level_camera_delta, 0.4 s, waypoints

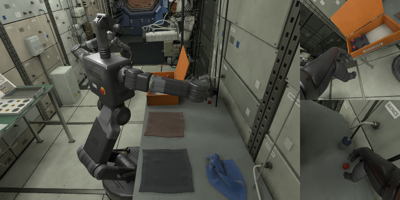R 385 745 1120, 0 100 0, 71 0 70, 44, tips 15 17 124, 24 76 125, 6 76 125, -10 40 66, -22 40 59. L -231 508 1437, -1 100 0, -99 -1 -15, 41, tips 15 -19 124, 24 -75 125, 6 -75 125, -10 -40 66, -22 -39 59. Base. Camera 797, -4 55 84, 100 7 0

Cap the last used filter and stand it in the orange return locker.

R510501500500500500499t500500500i500500500r500500500l500500500 L499500500500500500501t500501500i500500500r500500500l501500500 B500500500
